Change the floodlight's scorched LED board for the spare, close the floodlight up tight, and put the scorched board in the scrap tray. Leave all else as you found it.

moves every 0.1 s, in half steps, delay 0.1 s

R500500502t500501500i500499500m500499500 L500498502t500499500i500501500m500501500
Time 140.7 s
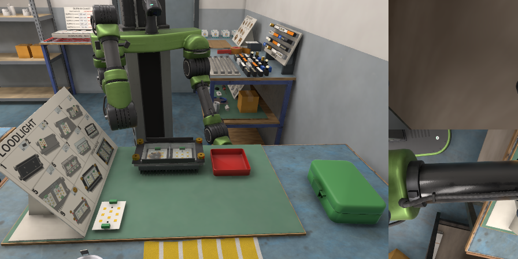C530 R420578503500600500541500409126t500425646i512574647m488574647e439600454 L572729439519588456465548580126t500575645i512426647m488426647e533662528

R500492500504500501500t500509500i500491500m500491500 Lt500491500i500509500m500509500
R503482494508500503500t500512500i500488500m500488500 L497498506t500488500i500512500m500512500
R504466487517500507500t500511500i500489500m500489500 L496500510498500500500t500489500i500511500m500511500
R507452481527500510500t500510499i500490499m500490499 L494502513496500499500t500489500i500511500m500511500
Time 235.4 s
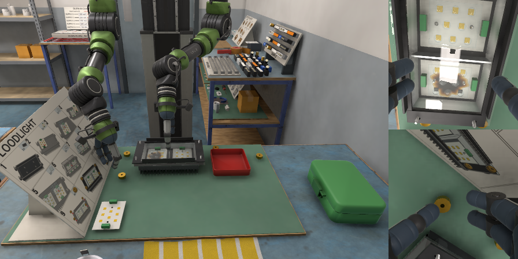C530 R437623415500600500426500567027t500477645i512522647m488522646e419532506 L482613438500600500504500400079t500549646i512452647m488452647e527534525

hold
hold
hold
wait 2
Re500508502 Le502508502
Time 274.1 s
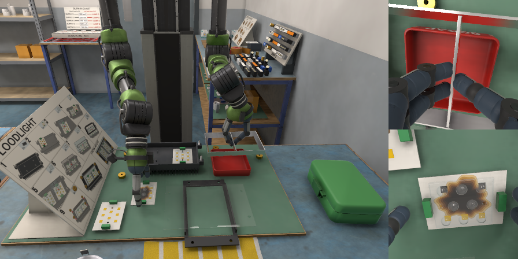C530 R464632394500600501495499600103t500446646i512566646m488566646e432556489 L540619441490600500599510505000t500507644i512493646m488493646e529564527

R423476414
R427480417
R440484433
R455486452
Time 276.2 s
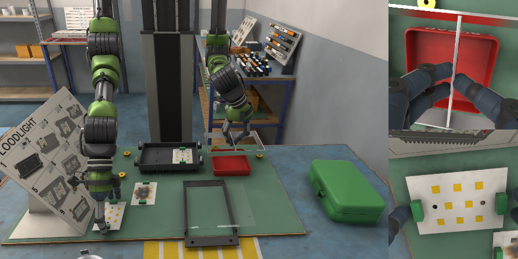C530 R446635372500600501495499600103t500446646i512566646m488566646e429545467 L540619441490600500599510505000t500507644i512493646m488493646e529564527

Rt500509500i500494501m500494501
hold
Rt500507500i500494501
Rt500504500i500495500m500496500
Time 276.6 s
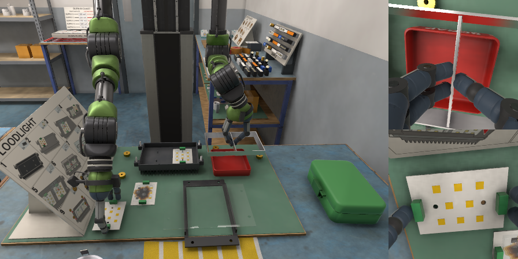C530 R446635372500600501495499600094t500452646i512563647m488563647e429545467 L540619441490600500599510505000t500508645i512493646m488493646e529564527

Rt500506500i500494500
Rt500508499i500494500m500495500
Rt500511499i500491501m500494500
Rt500512499i500489502m500492501
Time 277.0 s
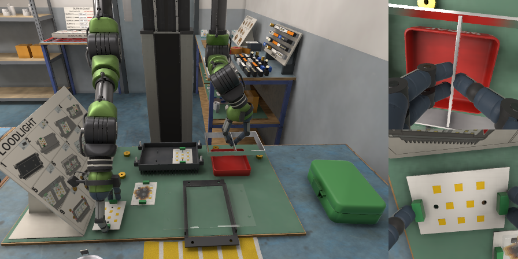C530 R446635372500600501495499600092t500453645i512562646m488562646e429545467 L540619441490600500599510505000t500508645i512493646m488493646e529564527

Rt500513499i500488501m500490501
Rt500514500i500488502m500488502
hold
hold
R500488502
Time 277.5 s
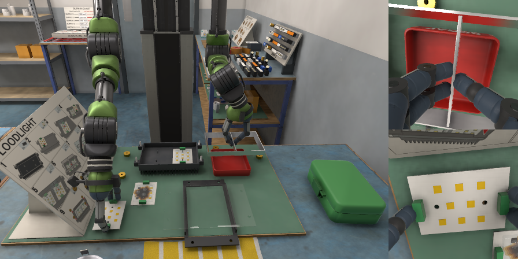C530 R446635372500600501495499600091t500454645i512562646m488562646e429545467 L540619441490600500599510505000t500508645i512493646m488493646e529564527

R501476504
R504454513
R509434530
R519420554
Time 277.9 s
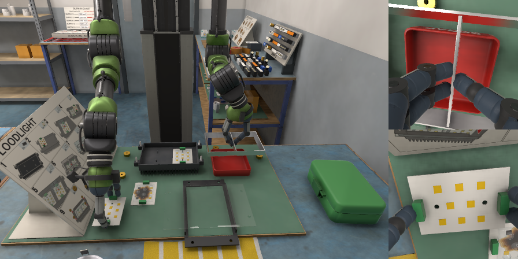C530 R447630373500600501495499600091t500454646i512562646m488562646e429546470 L540619441490600500599510505000t500508645i512493646m488493646e529564527

R528418576
R537434595
R543456610
R545478619
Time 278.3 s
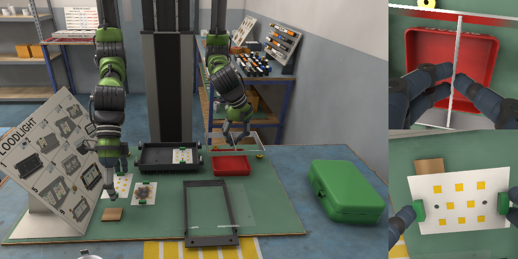C530 R452617386500600501495499600091t500454646i512562646m488562646e428555485 L540619442490600500599510505000t500508645i512493646m488493646e529564527

R547492621
R547498621
R547500621
R547504621
